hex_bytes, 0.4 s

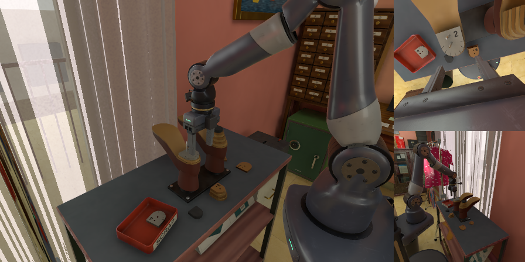R 22 364 610, 0 100 1, 69 0 73, 69. Camera 570, 1 45 89, 100 -3 0

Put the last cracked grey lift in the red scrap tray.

A547CB79D8008008005F9
